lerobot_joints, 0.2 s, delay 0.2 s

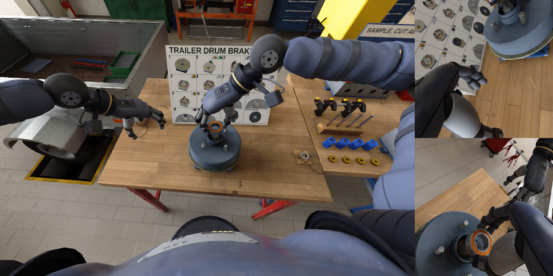R joints 99 48 -95 120 112 -55 -27, 403 -69 1034, 0 -1 -100, -4 100 -1, 38, tips 15 21 124, 24 73 125, 5 74 125, -10 43 56, -22 42 51. L joints 107 60 -113 121 99 -42 -9, 451 151 987, 0 0 -100, -42 91 0, 75, tips 15 -2 124, 24 -92 125, 6 -92 125, -10 -40 66, -21 -39 60. Torso joints 699. Base. Head -7 56. Camera 121 -8 1398, 55 -7 -83, -13 -99 0
{"right_j1.pos": 99.3, "right_j2.pos": 48.4, "right_j3.pos": -95.0, "right_j4.pos": 119.6, "right_j5.pos": 111.8, "right_j6.pos": -55.1, "right_j7.pos": -26.5, "right_grip.pos": 40, "right_thumb_x.pos": 15.1, "right_thumb_y.pos": 20.7, "right_thumb_z.pos": 124.3, "right_index_x.pos": 23.9, "right_index_y.pos": 73.3, "right_index_z.pos": 125.4, "right_middle_x.pos": 5.1, "right_middle_y.pos": 74.0, "right_middle_z.pos": 125.2, "right_ring_x.pos": -10.5, "right_ring_y.pos": 43.2, "right_ring_z.pos": 55.6, "right_little_x.pos": -22.0, "right_little_y.pos": 41.8, "right_little_z.pos": 50.8, "left_j1.pos": 106.6, "left_j2.pos": 59.9, "left_j3.pos": -113.0, "left_j4.pos": 120.8, "left_j5.pos": 98.6, "left_j6.pos": -41.7, "left_j7.pos": -9.4, "left_grip.pos": 78, "left_thumb_x.pos": 14.9, "left_thumb_y.pos": -1.6, "left_thumb_z.pos": 124.4, "left_index_x.pos": 23.9, "left_index_y.pos": -91.8, "left_index_z.pos": 125.3, "left_middle_x.pos": 6.4, "left_middle_y.pos": -91.9, "left_middle_z.pos": 125.4, "left_ring_x.pos": -9.9, "left_ring_y.pos": -39.8, "left_ring_z.pos": 65.9, "left_little_x.pos": -21.5, "left_little_y.pos": -38.7, "left_little_z.pos": 59.7, "t1.pos": 698.8, "forward.pos": 0.0, "left.pos": 0.0, "turn_left.pos": 0.0, "pan.pos": -7.2, "tilt.pos": 56.1}

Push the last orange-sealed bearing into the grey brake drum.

{"right_j1.pos": 98.7, "right_j2.pos": 48.2, "right_j3.pos": -94.7, "right_j4.pos": 119.3, "right_j5.pos": 112.2, "right_j6.pos": -55.0, "right_j7.pos": -27.7, "right_grip.pos": 24, "right_thumb_x.pos": 19.2, "right_thumb_y.pos": 63.7, "right_thumb_z.pos": 106.3, "right_index_x.pos": 21.1, "right_index_y.pos": 49.5, "right_index_z.pos": 118.6, "right_middle_x.pos": 5.3, "right_middle_y.pos": 50.5, "right_middle_z.pos": 116.2, "right_ring_x.pos": -10.7, "right_ring_y.pos": 43.6, "right_ring_z.pos": 55.3, "right_little_x.pos": -21.5, "right_little_y.pos": 41.7, "right_little_z.pos": 50.8, "left_j1.pos": 106.6, "left_j2.pos": 59.9, "left_j3.pos": -113.0, "left_j4.pos": 120.7, "left_j5.pos": 98.7, "left_j6.pos": -41.6, "left_j7.pos": -9.5, "left_grip.pos": 78, "left_thumb_x.pos": 14.8, "left_thumb_y.pos": -1.2, "left_thumb_z.pos": 123.9, "left_index_x.pos": 24.0, "left_index_y.pos": -91.9, "left_index_z.pos": 125.2, "left_middle_x.pos": 6.2, "left_middle_y.pos": -92.3, "left_middle_z.pos": 125.3, "left_ring_x.pos": -10.0, "left_ring_y.pos": -39.9, "left_ring_z.pos": 65.5, "left_little_x.pos": -21.1, "left_little_y.pos": -39.1, "left_little_z.pos": 59.3, "t1.pos": 698.9, "forward.pos": -0.1, "left.pos": 0.0, "turn_left.pos": 0.0, "pan.pos": -7.1, "tilt.pos": 56.1}
